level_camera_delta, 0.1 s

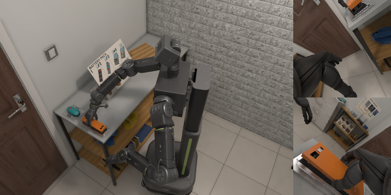R -382 1308 963, 0 100 0, -55 0 -83, 48, tips 13 8 104, 20 69 105, 5 69 105, -9 36 47, -18 35 43. L -214 1384 704, 0 100 0, 97 0 -23, 81, tips 13 10 103, 18 -89 104, 3 -89 105, -11 -90 102, -24 -88 86. Base. Camera 2116, -1 74 67, 100 1 0

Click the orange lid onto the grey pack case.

R500501500500500500485t501516498i499492499m501493499r500500500l501499501 L500500500
